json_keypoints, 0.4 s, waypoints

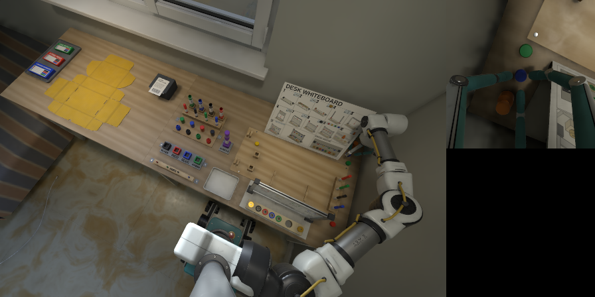R 736 -443 36, -1 -6 -100, 9 99 -6, 31, tips 0 -22 199, 19 11 199, -19 11 199. Base. Camera 131 15 1014, 32 16 -93, 42 -91 -1
{"arm": {"points": [737.3, -435.0, 155.7, 733.5, -468.1, 37.5, 738.0, -417.0, 34.3], "thumb": [0.0, -22.3, 199.4], "index": [19.2, 11.0, 199.5], "middle": [-19.0, 10.9, 199.2]}, "base": [0.0, 0.0, 0.000]}

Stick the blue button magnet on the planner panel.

{"arm": {"points": [738.2, -436.8, 135.7, 734.4, -470.1, 17.5, 738.8, -418.7, 14.3], "thumb": [0.0, -23.1, 199.6], "index": [19.3, 11.1, 199.5], "middle": [-19.6, 11.3, 199.5]}, "base": [0.0, -0.2, 0.000]}
